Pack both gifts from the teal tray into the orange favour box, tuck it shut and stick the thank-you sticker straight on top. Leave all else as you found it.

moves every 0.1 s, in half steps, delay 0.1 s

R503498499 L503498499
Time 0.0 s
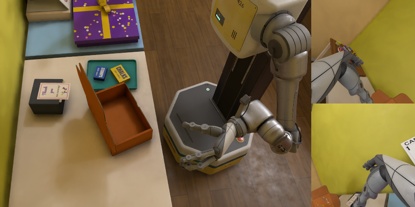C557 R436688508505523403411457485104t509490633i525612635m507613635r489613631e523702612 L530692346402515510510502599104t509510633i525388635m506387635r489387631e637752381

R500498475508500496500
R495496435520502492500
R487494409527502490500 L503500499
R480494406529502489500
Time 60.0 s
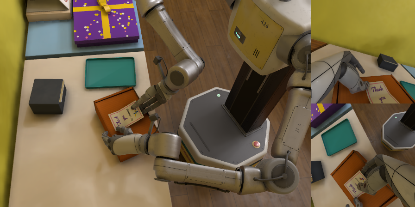C557 R493726396420547463526583550021t516534634i524573634m507568636r489568631e495651472 L473732374461561569589504546015t515472634i516427635m507453580r489456571e599709329

R509496508498504490500i500498501 Lt500499501
R520494513494510478500i500497501
R534494521491514470500i501496501
R542494524490516467500i501496501e487500529
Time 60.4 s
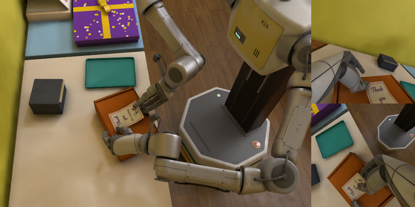C557 R497726399424555466538581545019t516534634i524570635m507568636r489568631e494651476 L473732374461561569589505546015t515471635i516427635m507453580r489456571e599709329

R522492514491518466500
R492486499493518466500 L501508503
R451486483499512467500 Lt500500499
R417488471507506468500 Lt500501499
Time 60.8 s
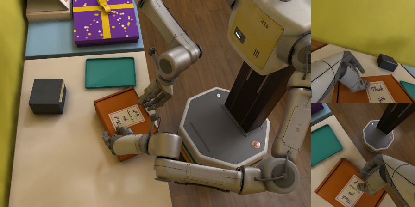C557 R499725400433569471559572536018t516534634i525568636m507568636r489568631e492651481 L473732374461561569589505546014t515471635i516427635m507453580r489456571e599710329

R396496462513504469500
R394502459515502470500
R405510462514502473500
R423518467511502479500
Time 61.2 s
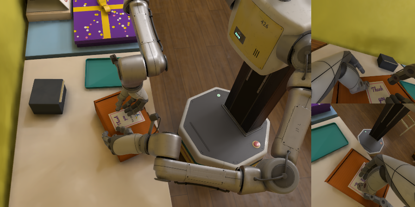C557 R476726391453586480576551541018t516534634i525568636m507568636r489568631e494659472 L473732374461561569589504546015t515471634i516427635m507453580r489456571e599710329

R449524478507500488500
R474528489
R508522508e499508497
R538512523e485490526 Lt500500501
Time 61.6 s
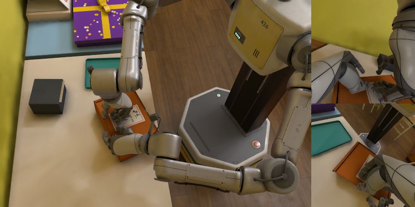C557 R471731389458589483579545543016t516534634i525566635m507566635r489568631e497664465 L473732374461561569589504546015t515471634i516427635m507453580r489456571e599710329

R561506535
R572504540500500500500i500503500m500503501
R576504541i500504500
R571502537m499504501 Lt500501500
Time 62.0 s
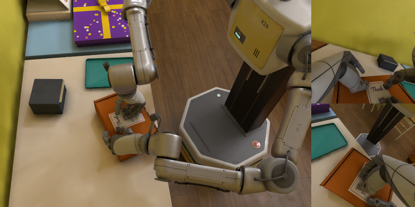C557 R482731395457589483578546542016t516534634i525566635m507566635r489568631e493661472 L473732374461561569589505546014t515471634i516427635m507453580r489456571e599710329

R548486520506500502500i500504501m499504501
R515466496512500507500e519474471
R477464466515500511500i500500501m500501500e536476435 Lt500502500
R448476448514500513500i500498500m501499500
